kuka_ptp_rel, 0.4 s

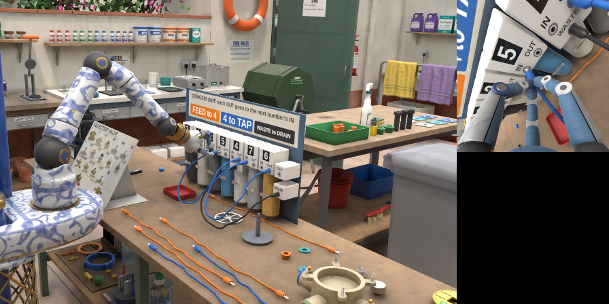R joints -25 32 -33 114 -35 -27 -137, 693 -1 215, 85 6 -52, -52 -3 -86, 2, tips 0 -7 145, 9 4 147, -9 4 147. Torso joints 517. Base. Camera -475 -1553 741, 61 75 -26, 78 -62 4

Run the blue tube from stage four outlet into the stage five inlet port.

PTP_REL {A1 1.53, A2 1.58, A3 1.36, A4 -3.26, A5 -1.66, A6 1.27, A7 1.98}
GRIP(0.0)
